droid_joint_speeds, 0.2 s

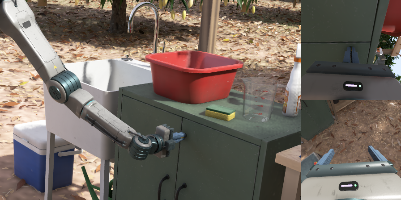R joints -3 31 104 63 -63 131, 538 -305 825, 51 54 -67, 76 -65 5, 110. L joints 33 20 32 -79 -73 18, 603 699 810, 0 100 0, 10 0 100, 3. Torso joints 780. Camera 1770 -623 1444, -69 67 -27, 68 73 8

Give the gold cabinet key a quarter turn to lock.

[0.00, 0.00, 0.00, 0.00, 0.00, 0.00, 0.00, -0.05, 0.01, 0.11, 0.08, 0.01, 0.24, 1.00, 0.000]
